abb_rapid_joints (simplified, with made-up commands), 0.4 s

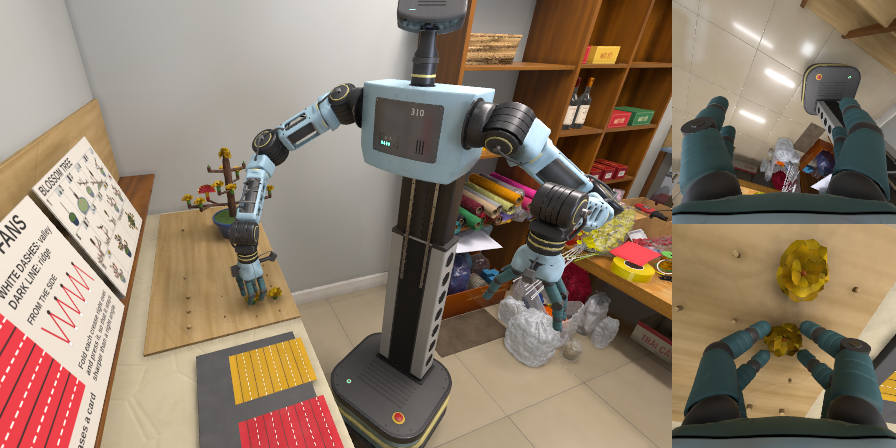R joints 49 46 -88 76 66 -57 -40, 445 -285 45, 0 0 -100, 22 97 0, 29, tips 19 -21 131, 19 24 131, -19 23 131, -19 -25 131. L joints -39 43 40 139 59 -110 102, 260 397 286, 0 0 -100, 0 -100 0, 112, tips 19 66 131, 19 -66 131, -19 -66 131, -19 66 131. Torso joints 851. Base. Camera 928 460 751, -67 -57 -47, -65 76 2
T_ROB_R: MoveAbsJ [48.7,46.0,-87.9,76.1,66.2,-56.9,-40.4], v10, fine, tool0;
T_ROB_R: g_MoveTo 29.2;
T_ROB_R: Set_thumb [18.9,-21.2,131.4];
T_ROB_R: Set_index [18.6,24.2,131.2];
T_ROB_R: Set_middle [-18.6,23.1,131.3];
T_ROB_R: Set_ring [-18.6,-24.6,131.1];
T_ROB_L: MoveAbsJ [-38.6,42.6,39.7,138.7,59.0,-109.8,102.2], v10, fine, tool0;
T_ROB_L: g_MoveTo 111.7;
T_ROB_L: Set_thumb [18.6,66.1,131.0];
T_ROB_L: Set_index [18.6,-66.1,131.0];
T_ROB_L: Set_middle [-18.6,-66.1,131.0];
T_ROB_L: Set_ring [-18.6,66.1,131.0];
Set_torso [851.2];
Set_base [0.0,0.0,0.0];

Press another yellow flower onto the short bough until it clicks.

T_ROB_R: MoveAbsJ [48.1,45.1,-87.9,74.6,66.0,-56.1,-40.8], v20, fine, tool0;
T_ROB_R: g_MoveTo 16.9;
T_ROB_R: Set_thumb [18.9,-18.0,130.5];
T_ROB_R: Set_index [18.6,16.3,131.2];
T_ROB_R: Set_middle [-18.6,19.4,131.4];
T_ROB_R: Set_ring [-18.6,-16.9,131.1];
T_ROB_L: MoveAbsJ [-38.6,42.7,39.6,138.7,59.0,-109.8,102.2], v10, fine, tool0;
